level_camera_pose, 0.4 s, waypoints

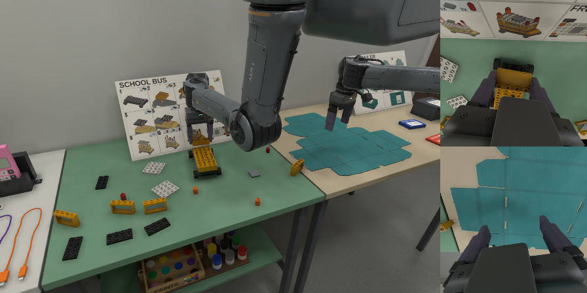R 445 434 894, 0 100 0, 80 0 60, 94. L -74 473 844, 0 100 0, 97 0 24, 62. Base. Camera 1332, 0 51 86, 100 0 0
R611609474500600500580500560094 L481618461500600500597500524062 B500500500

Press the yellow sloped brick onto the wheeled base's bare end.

L481621462500600500597500524052
